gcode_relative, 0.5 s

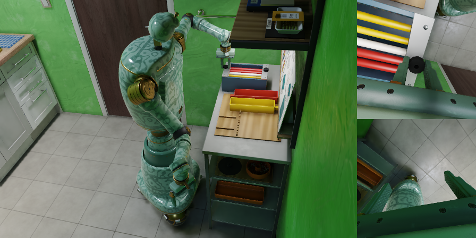R 322 -472 -3, 0 0 -100, -50 -86 0, 110. L 309 451 143, 0 0 -100, -100 -8 0, 30. Base. Camera 712 -1288 1255, -31 69 -65, 94 33 -10

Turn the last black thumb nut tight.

T2 G91 G1 X-0.3 Y1.0 Z-0.3 A0.3 B0.2 C-64.0 S20.3
